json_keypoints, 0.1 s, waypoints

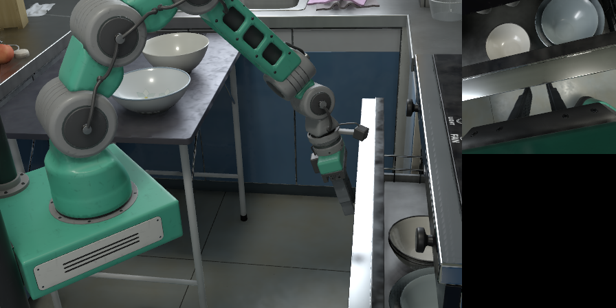R 584 -113 226, 21 -21 -95, -70 -71 0, 33. Camera -216 -970 1011, 45 75 -48, 84 -54 -7
{"arm": {"points": [558.5, -87.3, 340.7, 602.3, -94.0, 226.1, 565.4, -131.6, 226.3]}}

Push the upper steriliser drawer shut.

{"arm": {"points": [604.5, -129.6, 341.2, 652.2, -139.8, 228.5, 615.6, -177.3, 228.6]}}
